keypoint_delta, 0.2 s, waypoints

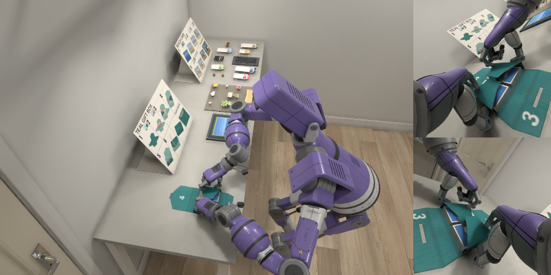R -36 1144 805, -26 96 -12, -88 -29 -39, 27, tips 16 18 106, 16 76 108, 6 43 74, -10 40 66. L -54 1150 691, -18 97 17, 70 24 -67, 28, tips 16 -17 106, 16 -77 107, 7 -43 75, -10 -40 66. Base. Camera 1163, -3 71 71, 100 4 0

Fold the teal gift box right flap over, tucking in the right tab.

R500501501505501502496499500t500500500i500499500m500500500r500500500 L500500499501500500499500499t500500500i500500500m500500500r500500500 B500500500
